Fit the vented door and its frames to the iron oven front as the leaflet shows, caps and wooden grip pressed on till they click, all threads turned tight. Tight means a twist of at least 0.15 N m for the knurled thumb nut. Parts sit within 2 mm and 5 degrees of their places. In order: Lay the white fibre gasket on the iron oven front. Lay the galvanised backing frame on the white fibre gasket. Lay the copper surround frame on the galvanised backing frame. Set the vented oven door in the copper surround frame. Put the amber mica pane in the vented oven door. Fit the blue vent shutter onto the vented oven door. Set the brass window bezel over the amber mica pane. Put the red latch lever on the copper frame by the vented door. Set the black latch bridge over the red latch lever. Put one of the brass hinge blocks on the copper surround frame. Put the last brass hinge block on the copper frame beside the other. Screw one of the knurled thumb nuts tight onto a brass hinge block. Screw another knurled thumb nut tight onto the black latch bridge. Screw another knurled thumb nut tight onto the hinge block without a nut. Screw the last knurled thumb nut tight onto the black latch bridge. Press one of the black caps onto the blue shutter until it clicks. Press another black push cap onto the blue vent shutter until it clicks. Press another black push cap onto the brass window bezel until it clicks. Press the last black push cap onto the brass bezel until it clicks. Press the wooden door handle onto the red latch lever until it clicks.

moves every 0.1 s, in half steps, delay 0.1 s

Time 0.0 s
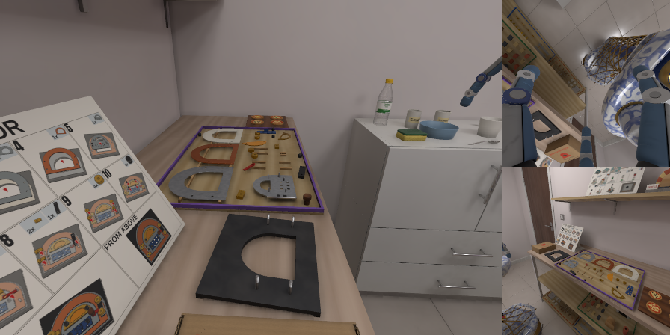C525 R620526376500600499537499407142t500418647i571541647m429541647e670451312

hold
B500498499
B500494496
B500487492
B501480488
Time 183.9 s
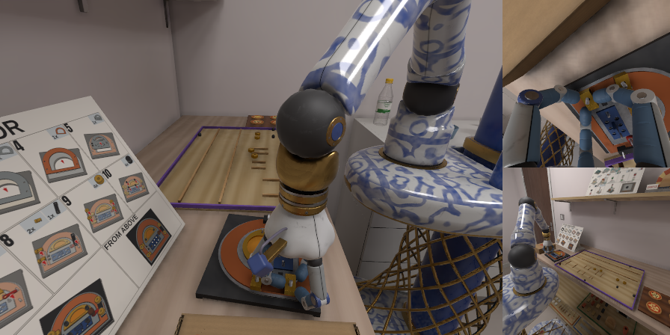C525 R516585322502600500463501593021t500481632i518509633m484508632e564470364

Rt500497499i502501499m498502500
hold
Ri502501500
hold
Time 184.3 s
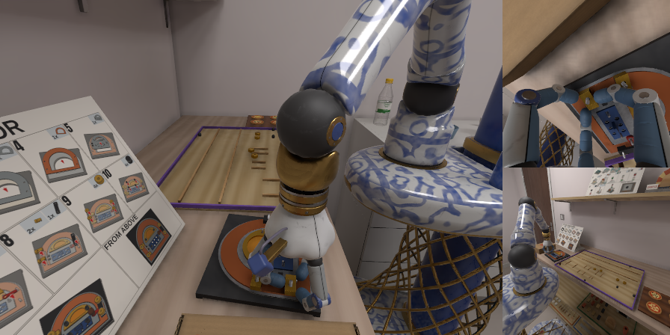C525 R516585322502600500463501593026t500478631i519510631m482510632e564470364

Ri502501501
R498498500
R498488502
R500478502500500502500i503501501
R502472502t500500501i501500501m499501500
R502472500501500504500i499500500
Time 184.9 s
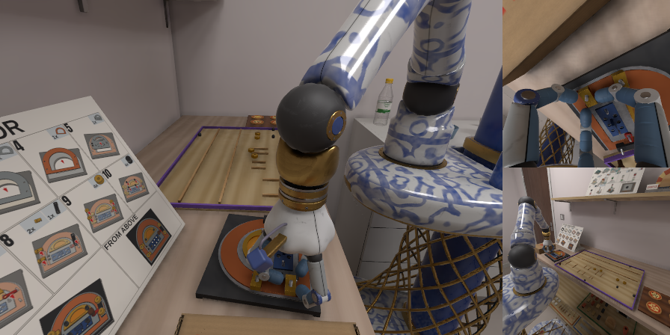C525 R515582322501600500463501593028t500478631i521511632m482510632e565468365

R500482498t500499501
Ri499500500
hold
hold
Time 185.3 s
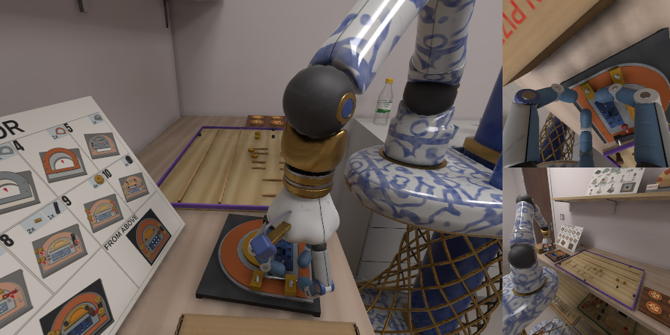C525 R515579322500600500463500593029t500478633i520511632m481511632e566467366

R500482502
R500464502
R500458502
R500466500
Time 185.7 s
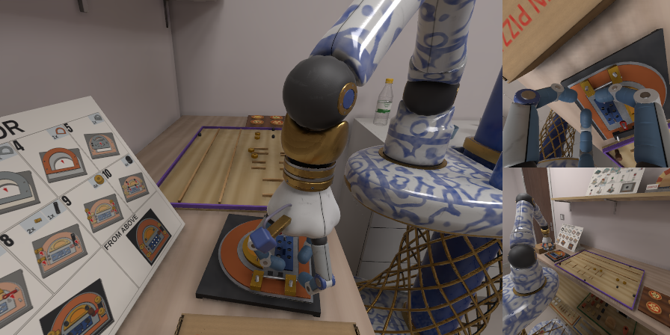C525 R515574322500600500463500593029t500477633i520511632m481511632e568465367

R500480500
hold
hold
hold
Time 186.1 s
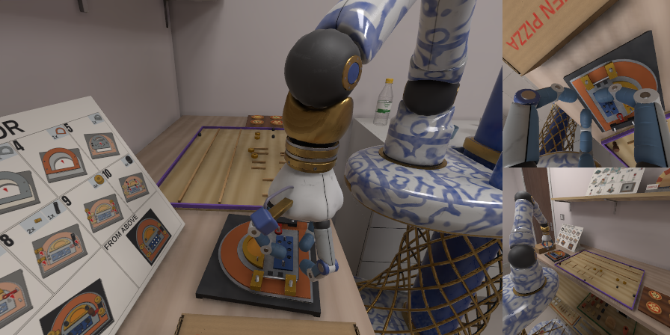C525 R515571322500600500463500593029t500477633i520511632m481511632e569464368

Rt500498502i502501502m498502502
Rt500485511i512508511m487508511
Rt500469515i531519516m468518516
Rt500455512i544526512m456525512
Rt500457504i539523504m461523504
Rt500470499m476514498
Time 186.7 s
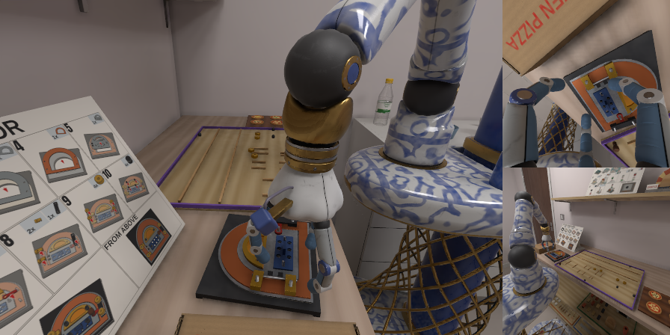C525 R515571322500600500463500593108t500440649i555532649m445531649e569464368

hold
hold
Ri501500499
R500500512500496500500t500508500i496497500m504497500
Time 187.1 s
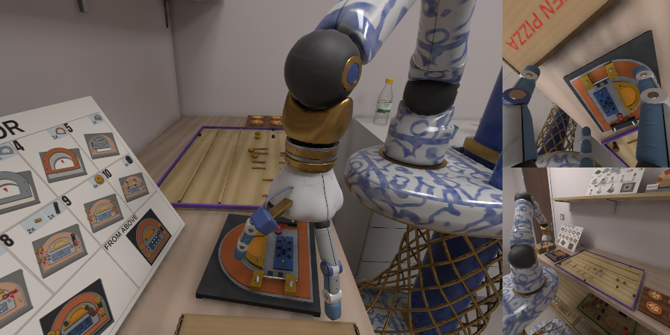C525 R515571322500600500463500593142t500418647i570541647m429541647e569464368

R497500533500488500500t500513500i491494500m509495500
R493500553500482500500i491494500m510494500
R493502566500478500500t500508499i492495499m509495499
R494502572502478500500t500506499i492495499m509495499
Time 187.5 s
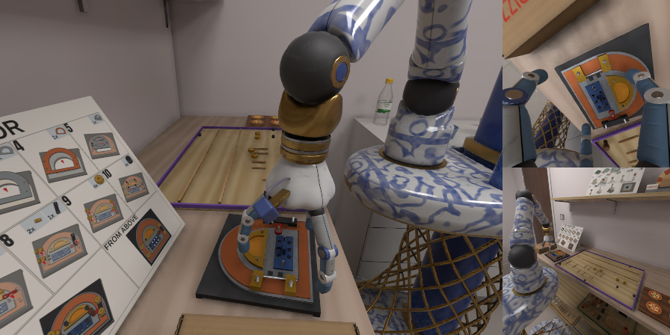C525 R514571332500600500453500588122t500431647i560534647m440534647e568460374

R492500572502476500500t500505500i491495500m509495500
R492500572500476500500t500505500i490495500m510494500
R492500572500476500500t500506500i490494500m511494500
R492502572502478500500t500507500i490495500m510494500
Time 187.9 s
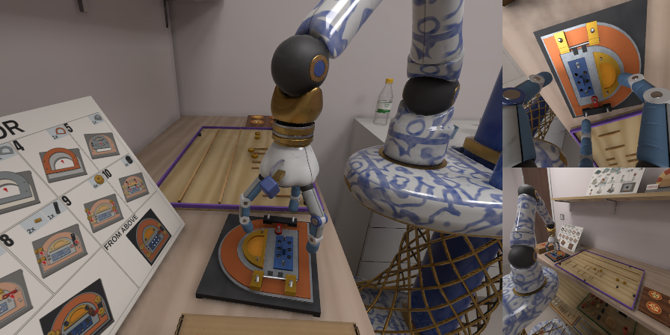C525 R513571347499600499438500579100t500438647i549528647m452528647e567456382

R492502572502478500500t500508500i490494500m510494500
R492502572502476500500t500508500i490494500m510494500
R494500572502476500500t500508500i490494500m510494500
R492500572502476500500t500508500i490494500m511494500
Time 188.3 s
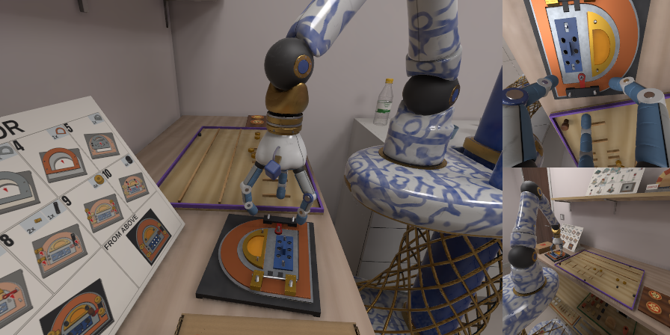C525 R511571361500600500426500567075t500448647i538521647m463521647e567454389

R492500572500476500500t500509500i489494500m511494500
R492502572500478500500t500512500i489494500m511494500
R492502572502478500500t500512500i489494500m510494500
R492502572502476500500t500512500i495497500m505497500
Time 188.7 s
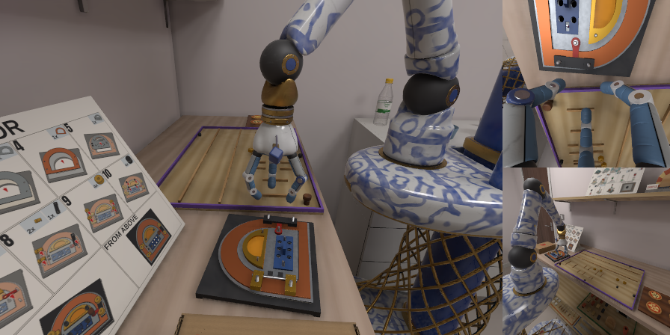C525 R509572376499600499416500554048t500461647i525515647m476514647e566452396

R492502574502476500500t500512500i495497500m504497500
R492500574502476500500t500512500
R492500572502476500500t500504498i492495497m508495497
R492500572500478500500t500515493i477487488m523487488
